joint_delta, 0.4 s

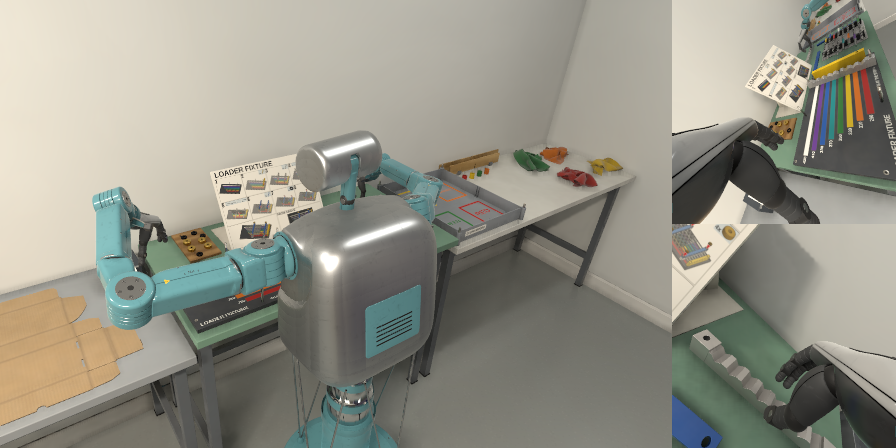R joints 77 57 -65 62 76 -54 2, 634 -480 59, -1 0 -100, 100 1 -1, 36, tips 15 21 124, 24 72 126, 7 72 125. L joints 91 95 -62 109 115 -76 -29, 400 418 228, 0 0 -100, -71 71 0, 96, tips 15 12 123, 21 -106 124, 4 -106 125. Torso joints 274. Base. Camera -765 658 970, 69 -51 -50, -57 -82 5

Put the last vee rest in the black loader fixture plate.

R494498499498490513508501t500500500i500500500m500500500
